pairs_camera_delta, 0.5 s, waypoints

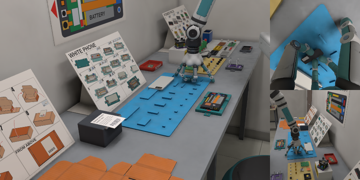R 291 -50 1507, 4 91 41, -52 37 -77, 21, tips 0 -19 132, 100 -32 139, 11 15 132, -11 15 132, -99 -32 139. Base. Camera 576, -6 -92 -39

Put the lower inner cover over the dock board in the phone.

position x=+2 y=-34 z=-25 rotation rx=-0.5 ry=+0.1 rz=-0.1 grip=-4 thumb thumb_x=+0 thumb_y=+2 thumb_z=-1 index index_x=-2 index_y=+1 index_z=+1 middle middle_x=-1 middle_y=-2 middle_z=-1 ring ring_x=+1 ring_y=-2 ring_z=-1 little little_x=+2 little_y=+0 little_z=+2 | base forward=+0 left=+0 turn_left=+0.0
